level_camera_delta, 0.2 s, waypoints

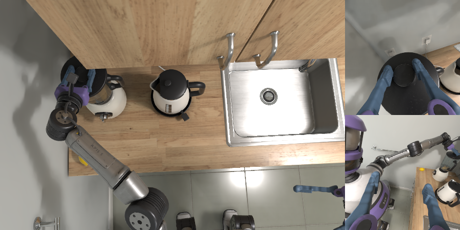R 321 703 -113, -88 41 -23, -15 21 96, 100. L -277 856 284, 5 51 86, 100 0 -5, 48. Camera 1247, 1 99 17, 100 -1 0

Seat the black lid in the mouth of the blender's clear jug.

R499500502500500500500 L500516504498500500490
